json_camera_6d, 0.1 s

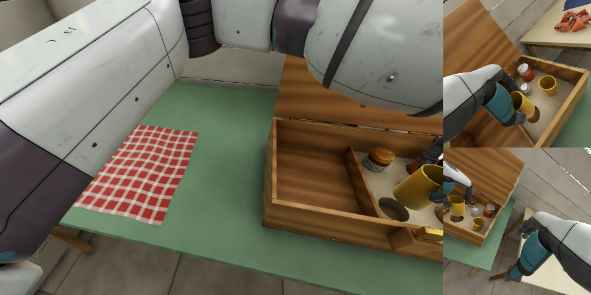R 640 130 98, 0 70 72, 33 -68 66, 100, tips 21 -2 154, 30 118 154, 6 118 154. L 409 60 336, 0 70 72, -58 58 -57, 50, tips 22 -21 153, 31 -92 154, 6 -91 155. Base. Camera 440, 0 -69 -72
{"right": {"position": [0.640, 0.130, 0.098], "rotation": [-0.944, -0.236, 0.231, 0.331, -0.679, 0.656], "gripper": 0.100, "thumb": [0.021, -0.002, 0.154], "index": [0.030, 0.118, 0.154], "middle": [0.006, 0.118, 0.154]}, "left": {"position": [0.409, 0.060, 0.336], "rotation": [0.812, 0.419, -0.408, -0.584, 0.581, -0.566], "gripper": 0.050, "thumb": [0.022, -0.021, 0.153], "index": [0.031, -0.092, 0.154], "middle": [0.006, -0.091, 0.155]}, "base": [0.000, 0.000, 0.000]}

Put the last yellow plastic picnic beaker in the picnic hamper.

{"right": {"position": [0.641, 0.130, 0.098], "rotation": [-0.944, -0.237, 0.231, 0.331, -0.679, 0.656], "gripper": 0.100, "thumb": [0.021, -0.003, 0.154], "index": [0.030, 0.118, 0.154], "middle": [0.006, 0.118, 0.154]}, "left": {"position": [0.407, 0.068, 0.341], "rotation": [0.811, 0.418, -0.409, -0.584, 0.581, -0.566], "gripper": 0.035, "thumb": [0.023, -0.038, 0.151], "index": [0.030, -0.082, 0.153], "middle": [0.006, -0.085, 0.153]}, "base": [0.000, 0.000, 0.000]}
